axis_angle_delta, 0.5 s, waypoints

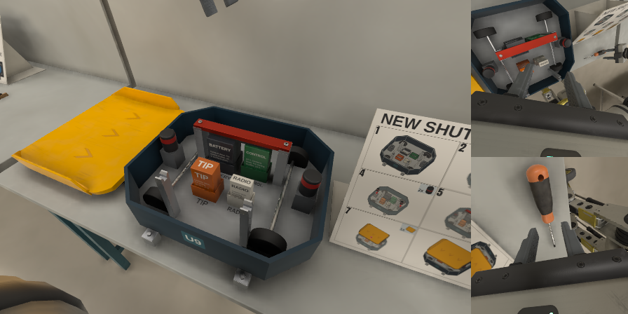R 252 -337 80, -15 22 -96, -98 7 17, 39. L 500 196 419, 0 -42 -91, -50 -78 37, 52. Base. Head 20 45. Camera 116 28 487, 67 24 -71, 34 -94 0

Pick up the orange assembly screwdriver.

right position: -0.2 0.5 -3.2; rotation: -0.93 0.02 -0.37 0.2
left position: 0.0 0.0 0.0; rotation: 0.12 -0.19 -0.97 0.1
base: 0.0 0.0 0.0
